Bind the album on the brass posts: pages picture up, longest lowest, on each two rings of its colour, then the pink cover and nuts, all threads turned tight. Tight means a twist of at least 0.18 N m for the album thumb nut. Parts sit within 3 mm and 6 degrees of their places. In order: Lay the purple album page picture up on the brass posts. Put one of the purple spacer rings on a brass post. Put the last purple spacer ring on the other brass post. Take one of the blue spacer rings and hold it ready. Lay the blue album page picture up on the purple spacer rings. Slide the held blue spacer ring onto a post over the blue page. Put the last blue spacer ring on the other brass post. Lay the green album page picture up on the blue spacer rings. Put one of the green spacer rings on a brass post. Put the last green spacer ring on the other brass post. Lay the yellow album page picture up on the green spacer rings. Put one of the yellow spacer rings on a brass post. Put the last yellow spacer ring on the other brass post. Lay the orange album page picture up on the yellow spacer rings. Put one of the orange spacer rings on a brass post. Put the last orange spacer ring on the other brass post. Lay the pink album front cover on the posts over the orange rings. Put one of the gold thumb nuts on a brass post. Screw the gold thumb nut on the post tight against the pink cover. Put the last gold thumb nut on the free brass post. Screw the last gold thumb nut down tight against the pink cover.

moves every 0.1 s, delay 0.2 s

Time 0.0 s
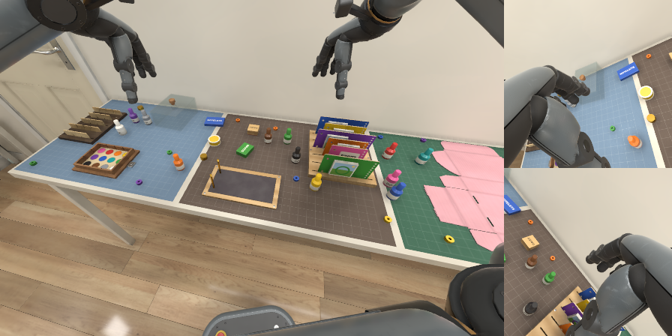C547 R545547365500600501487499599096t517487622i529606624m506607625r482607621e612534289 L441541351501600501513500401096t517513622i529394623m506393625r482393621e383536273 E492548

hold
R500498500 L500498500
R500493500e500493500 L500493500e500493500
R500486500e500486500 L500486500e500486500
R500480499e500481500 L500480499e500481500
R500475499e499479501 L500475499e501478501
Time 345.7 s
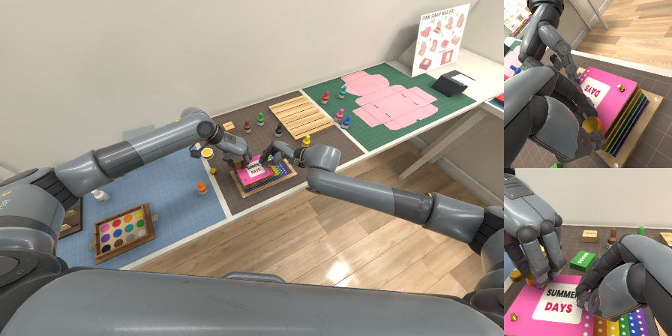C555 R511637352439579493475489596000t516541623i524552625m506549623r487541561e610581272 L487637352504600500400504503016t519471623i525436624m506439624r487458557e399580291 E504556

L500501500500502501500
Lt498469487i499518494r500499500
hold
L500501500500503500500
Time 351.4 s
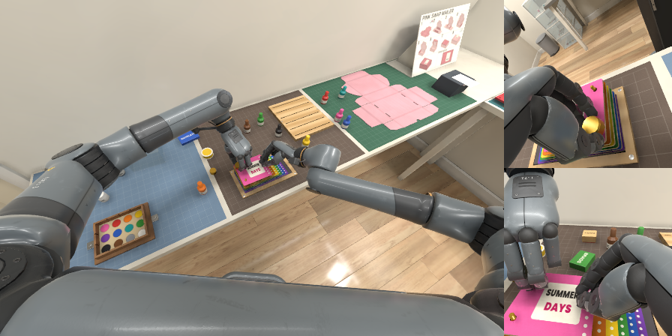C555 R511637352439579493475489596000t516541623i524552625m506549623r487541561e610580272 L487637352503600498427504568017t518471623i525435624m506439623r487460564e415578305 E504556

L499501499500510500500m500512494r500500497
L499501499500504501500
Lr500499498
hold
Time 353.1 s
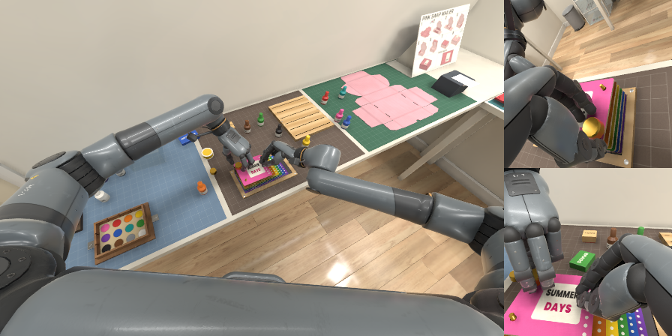C555 R511637352439579493475489596000t516541623i524552625m506549623r487541561e610581272 L487637352503600499410503543034t518479624i526428625m506428624r487460565e409578301 E504556

L500502501500500500500t500495500i499506500m500506500
Lt500501500i499506500m500506500
Rt500503499 L500502500i499506500m500505500
L500502500500502500500i500501499m500506499
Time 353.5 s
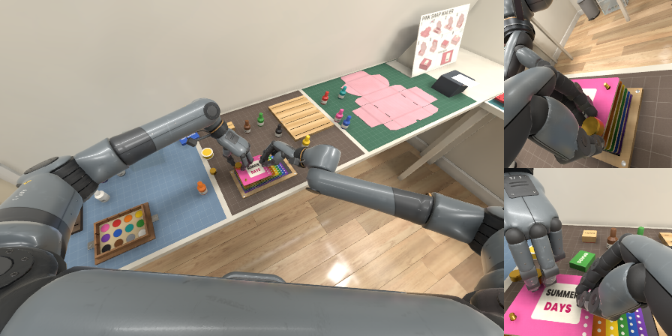C555 R511637352439579493475489596000t517541623i524552625m506549623r487541561e610581272 L487637352504600499406504535022t517473624i525433625m506435625r487460566e406579298 E504556

L499502501500508500500t500492498i500505498m500503498
L499502501500515501500t502478494i499511497m500507497r500500498
L500502501500521501500t503467488i499517495m500513494r500500497
L500502501500525500500t503465486i498520493m500515493r500500497
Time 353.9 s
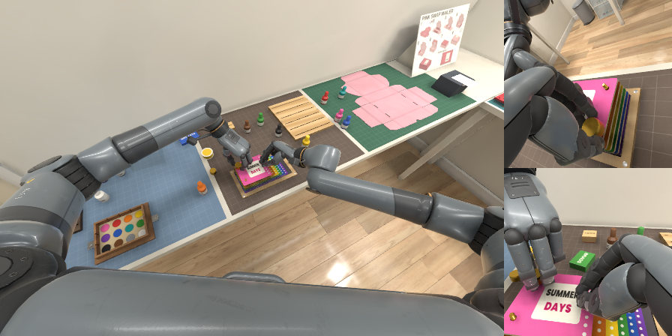C555 R511637352439579493475489596000t516541623i524552625m506549623r487541561e610581272 L487637352504600499409504542020t517474624i525435625m506438624r487460566e407579299 E504556

L500502500500527500500t503464485i498521493r500500497e522493517
L499502500500527501500i498522492r500500497
L498502499500524501500i498521492r500500497
L498502499500519501500i498522492r500500497
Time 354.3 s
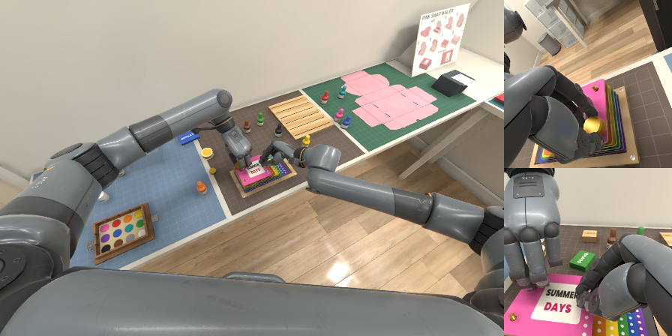C555 R511637352439579493475489596000t516541623i524552625m506549623r487541561e610581272 L487637352503600497430504571015t518471623i525435625m506442623r487460562e415577305 E504556

L498502499500511501500
Lt500466485i498523491m500510495r500499498
L497502499501502500500
hold
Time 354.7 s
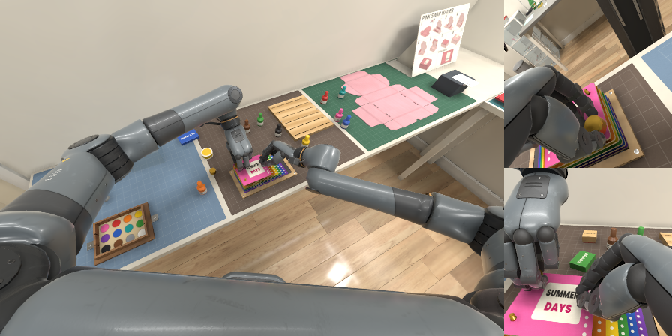C555 R511637352439579493475489596000t516541623i524552625m506549623r487541561e610581272 L487637352502600496446504584015t520471624i525434625m506443623r487460559e422576309 E504556

Lr500499499
Lt499474490i499518494m500507497
Lt499491498i500506499m500502499
Lt500501500i500499500m500499500r500501501
R501503500 Lt500501500
Lt500501500i500498500m500499500
